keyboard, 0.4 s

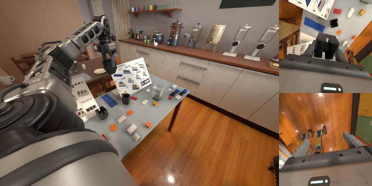R 346 321 -108, 0 100 0, 71 0 -71, 110. L -190 218 580, 0 100 0, 82 0 -57, 57. Base. Head 45 38. Camera 580, 0 62 79, 100 0 0

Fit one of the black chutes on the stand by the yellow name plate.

R> w1 L> a2 x10 B 1 0 6.7
